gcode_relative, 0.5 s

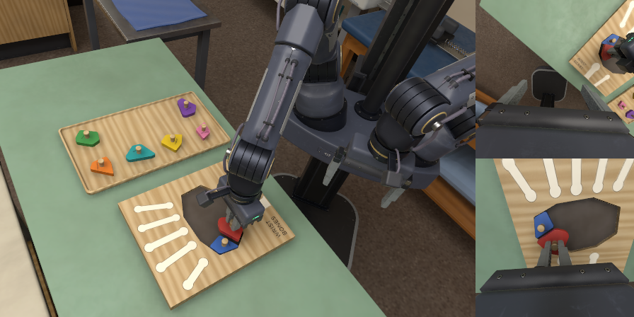R 516 -248 64, -1 0 -100, -60 -80 0, 13. L 445 -37 240, 0 0 -100, 0 -100 0, 110. Base. Camera 946 -198 787, -64 -11 -76, -35 93 16

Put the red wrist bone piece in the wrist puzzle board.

T1 G91 G1 X-1.3 Y-0.5 Z-2.4 A0.0 B0.0 C0.0 S0.4
